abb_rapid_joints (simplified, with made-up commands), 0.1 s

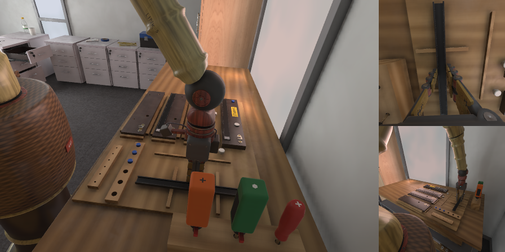R joints 23 33 31 81 0 35 -7, 600 -246 44, 0 0 -100, 28 96 0, 25. Torso joints 278. Base. Camera 494 -615 487, 18 81 -55, 98 -17 6
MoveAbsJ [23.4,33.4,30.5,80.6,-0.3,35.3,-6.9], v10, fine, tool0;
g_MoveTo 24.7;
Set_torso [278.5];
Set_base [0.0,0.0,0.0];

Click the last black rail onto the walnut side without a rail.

MoveAbsJ [23.4,32.4,30.2,81.1,-0.3,36.1,-6.9], v40, fine, tool0;
g_MoveTo 13.8;
